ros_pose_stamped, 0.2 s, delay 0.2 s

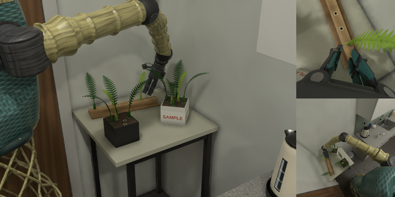R 880 0 102, -21 32 -93, 90 43 -5, 28. Base. Camera -433 -1130 893, 68 59 -44, 64 -76 -3
pose: {position: {x: 0.8802, y: 0.0003, z: 0.1021}, orientation: {x: -0.526, y: -0.828, z: -0.079, w: 0.176}}
gripper: {position: 0.0283}
base: {forward: 0.0000, left: 0.0000, turn_left: 0.000}

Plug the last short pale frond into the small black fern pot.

pose: {position: {x: 0.8784, y: 0.0014, z: 0.0984}, orientation: {x: -0.521, y: -0.832, z: -0.078, w: 0.176}}
